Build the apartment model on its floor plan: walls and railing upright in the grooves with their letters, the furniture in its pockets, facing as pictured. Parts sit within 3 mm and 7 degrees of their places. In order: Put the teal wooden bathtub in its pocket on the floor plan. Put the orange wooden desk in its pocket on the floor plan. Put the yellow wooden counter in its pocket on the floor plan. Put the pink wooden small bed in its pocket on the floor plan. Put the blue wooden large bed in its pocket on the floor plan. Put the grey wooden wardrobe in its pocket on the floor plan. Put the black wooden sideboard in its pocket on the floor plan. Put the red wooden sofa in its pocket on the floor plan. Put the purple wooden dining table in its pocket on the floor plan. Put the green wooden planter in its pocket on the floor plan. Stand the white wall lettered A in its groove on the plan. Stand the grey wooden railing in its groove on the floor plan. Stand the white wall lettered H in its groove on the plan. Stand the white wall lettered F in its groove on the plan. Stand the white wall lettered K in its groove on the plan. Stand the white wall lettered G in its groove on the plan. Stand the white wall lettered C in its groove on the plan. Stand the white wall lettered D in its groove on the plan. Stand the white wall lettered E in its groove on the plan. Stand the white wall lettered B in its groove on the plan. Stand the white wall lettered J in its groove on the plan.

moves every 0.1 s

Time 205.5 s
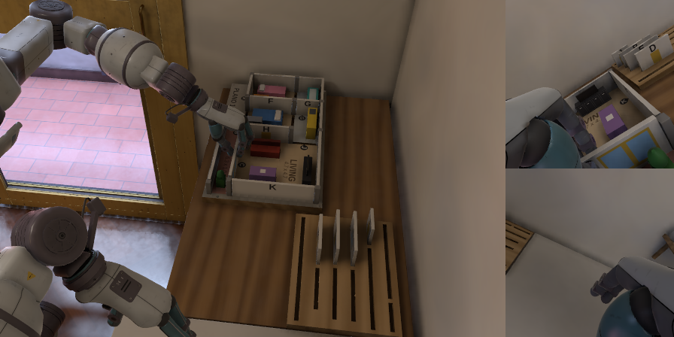C544 R458696359501600499593499463119t521486652i530630654m506630655e376664269 L487742523520598497403520510003t521455652i530432654m505431654e355684590

L498505500500500500500
L499504500500500501500
hold
hold
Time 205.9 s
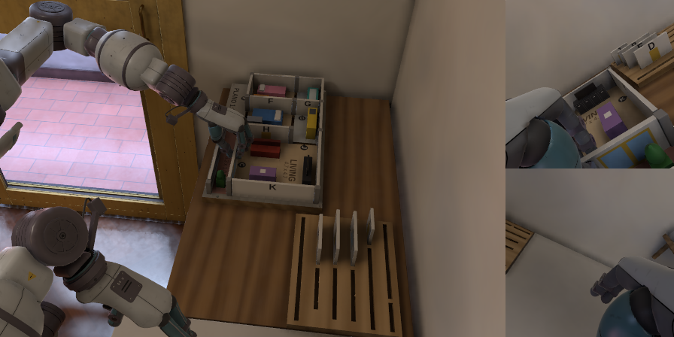C544 R458696359501600499593499463119t521486652i530630654m506630655e376664269 L487743523519598497402519510003t521455652i529432654m505431654e354685590

hold
Lt502488496i500507497m501503499
L500501500t500499500i500501500m500501500
Lt500501500i500499500m500499500
L500500500
L500499501t500500499i500499500m500499500
L500497501t500501500i500499500m500499500
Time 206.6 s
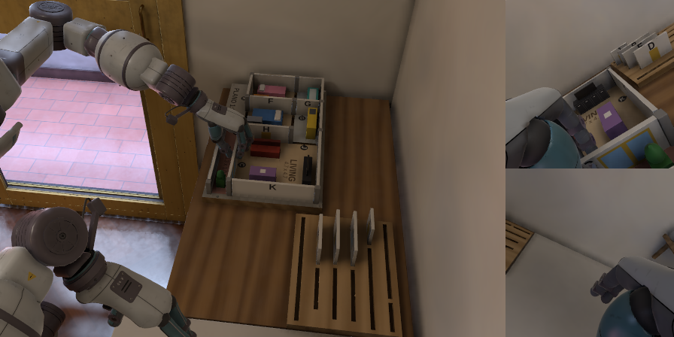C544 R458696358501600499593499463119t521486652i530630654m506630655e376664269 L487743523519598497402519510007t521457653i530430655m505430654e354685590

L500489500t500504500i500496500m500495500
L501480498t500502500m500497499
L505472492501500500500t500504500i500494500m500495500
L512468484502500499500t500501500e520496499
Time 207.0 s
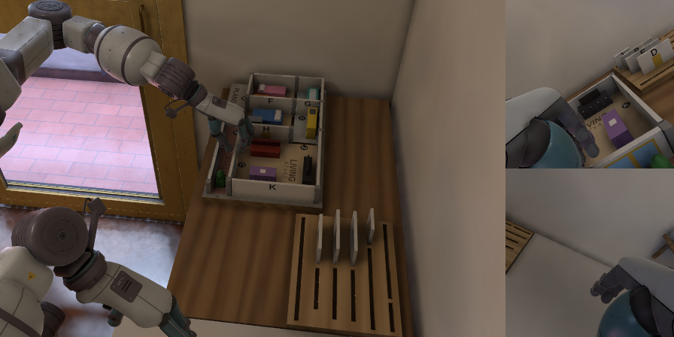C544 R458696359501600499593499463119t521486652i530630654m506630655e376664269 L487737522519598497402519510014t521460653i530426655m505426654e355684590

L521471471503501498500e537492497
L529478461504501498500
L533489454505501498500
L535494451505500497500
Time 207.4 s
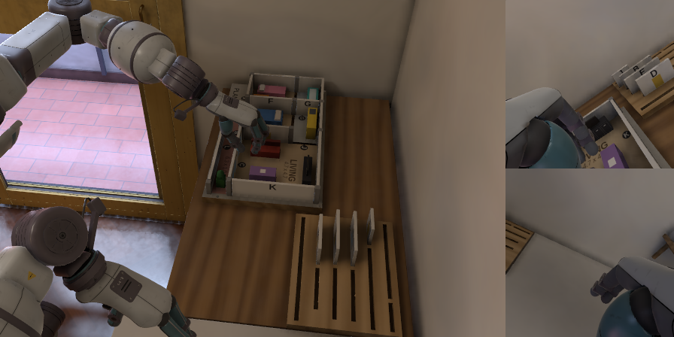C544 R458696359501600499593499463119t521486652i530630654m506630655e376664269 L498727509522598502403521512017t521461653i530423655m505424654e374677588

L534500451505500496500t500500501
L534502452506500496500
L534504452506501496500
Re500500500 L534505451505501496500e564476466
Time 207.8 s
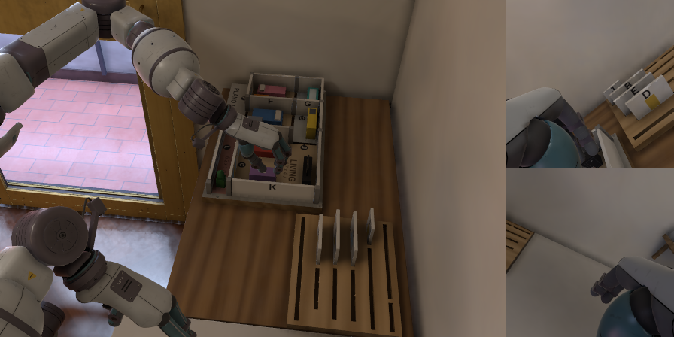C544 R458696359501600499593499463119t521486652i530630654m506630655e376664269 L512727489526596509404525514017t521461654i530423655m505424654e401667578

L534505451505500496500
L535504452505500496500
L534505452505501497500e554484457
L534506453505501496500e552486452
